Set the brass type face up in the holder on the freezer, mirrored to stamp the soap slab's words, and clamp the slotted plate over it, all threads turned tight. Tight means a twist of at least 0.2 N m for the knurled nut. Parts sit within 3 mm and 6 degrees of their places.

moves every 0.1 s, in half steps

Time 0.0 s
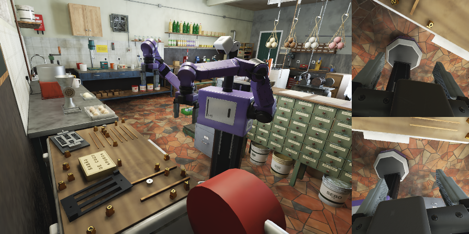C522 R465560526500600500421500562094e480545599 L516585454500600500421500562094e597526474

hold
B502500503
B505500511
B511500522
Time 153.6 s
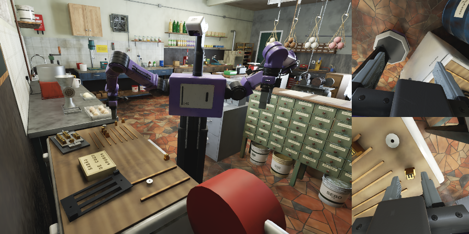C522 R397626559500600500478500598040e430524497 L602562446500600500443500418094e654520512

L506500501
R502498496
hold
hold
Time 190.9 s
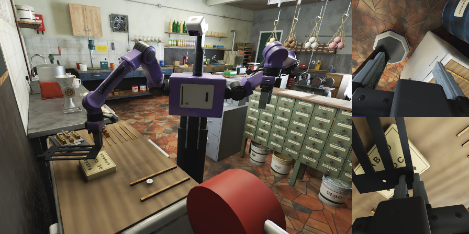C522 R412617447501600500494500600013e463511490 L602562446500600500443500418094e654521511

R436496565500552503500
R437496566500552503500
R434498569500552503500
R432498570500550503500
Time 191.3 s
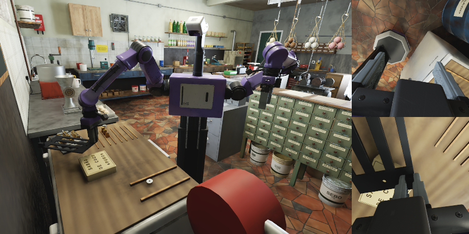C522 R401617458500600500524500597013e458511492 L602562446500600500443500418094e654521511

R429498572498550501500
R427498576500550503500
R422500580500550503500
R420504581500548503500
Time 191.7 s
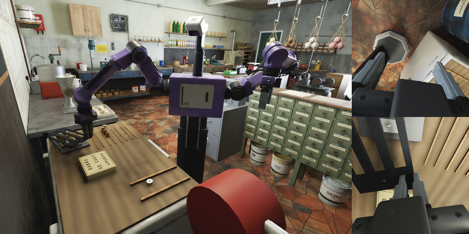C522 R391617468501600499547500588013e452511494 L602562446500600500443500418094e654521511

R422512580500544503500
R437520566500534503500
R456526548501522504500
R476528525501512504500
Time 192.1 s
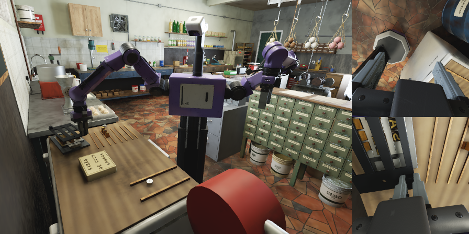C522 R378620481500600499568501574013e443514496 L602562446500600500443500418094e654521511

R490526510
R500518503501502502500
hold
hold
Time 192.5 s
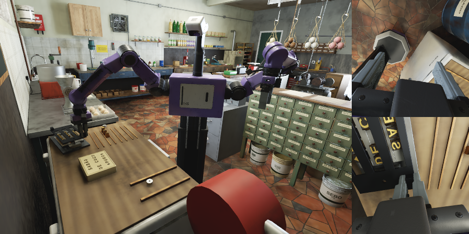C522 R377624483500600499569501572013e441516496 L602562446500600500443500418094e654521511

R500498500502500503500
hold
hold
hold
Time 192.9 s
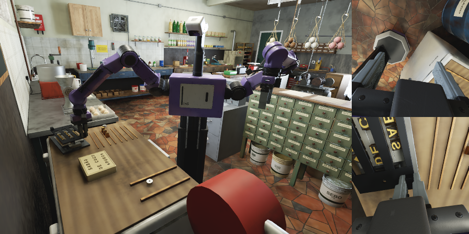C522 R377624482500600500569500572013e441516495 L602562446500600500443500418094e654521511

R500500500
R498504501
R497508500
R499508498
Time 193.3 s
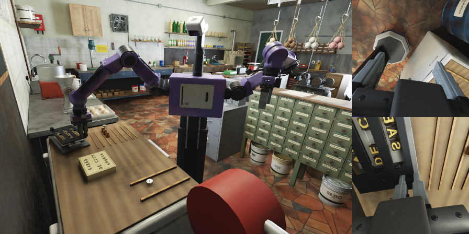C522 R377625482500600500569500572013e441517495 L602562446500600500443500418094e654521511

R500508500
R500506500
R501506502
R500508500
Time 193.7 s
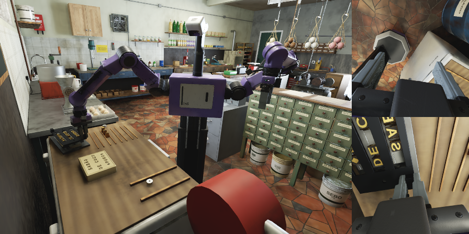C522 R377627482500600500569500572013e440517495 L602562446500600500443500418094e654521511

R500510500
R500512500
R500512500
R500512500
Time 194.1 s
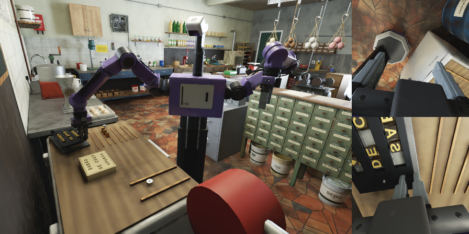C522 R377629482500600500569500572013e439518495 L602562446500600500443500418094e654521511

R500512500
R500512500
R498508501
hold
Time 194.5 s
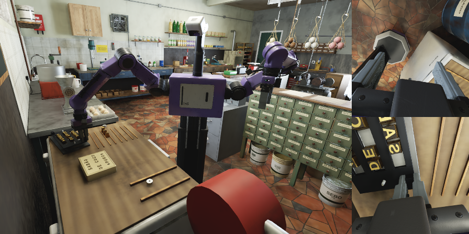C522 R377631482500600500569500572013e438520494 L602562446500600500443500418094e654521511

hold
hold
R500500500500500500512
hold
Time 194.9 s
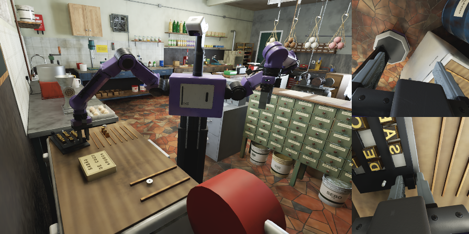C522 R377631482499600500569500572025e438520494 L602562446500600500443500418094e654521511

hold
hold
R501488502
R501466502e519486499
R516446488500494500500
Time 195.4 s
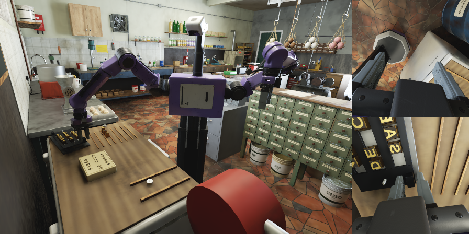C522 R377630482500600500569500572025e439519494 L602562446500600500443500418094e654521511

R543436468500482500500
R577444443500468500500
R608462423500454500500
R625482410502442499500
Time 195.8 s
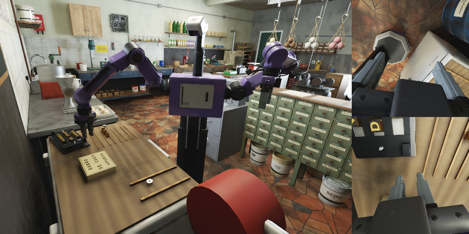C522 R389620473499600500555501583025e450513494 L602562446500600500443500418094e654520511

R630494404502432499500
R632500403502424499518
R632502403500420500500
R635502403500416500500
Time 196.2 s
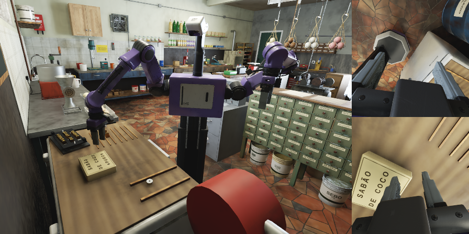C522 R411620458499600500516500599043e462509492 L602562446500600500443500418094e654520511

R635500403499412498500
R634500402500410497500e554502490
R634500402500410497500
R634502402502410499500
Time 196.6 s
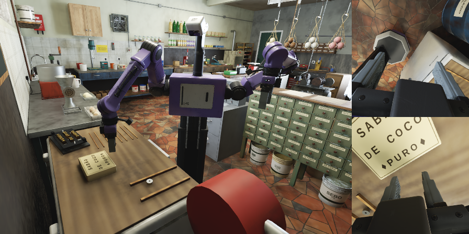C522 R433620442499600500467499594043e472509491 L602562446500600500443500418094e654520511

R634502402502410499500
R634500402499414498500
R634500402499418498500
R634502402499424498500
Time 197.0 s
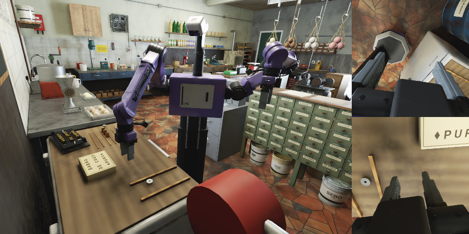C522 R452620428499600500430499572043e478512487 L602562446500600500443500418094e654520511

R634504402502428499500
R626514408500438497500
R611530418499448498500
R583544441499462498500
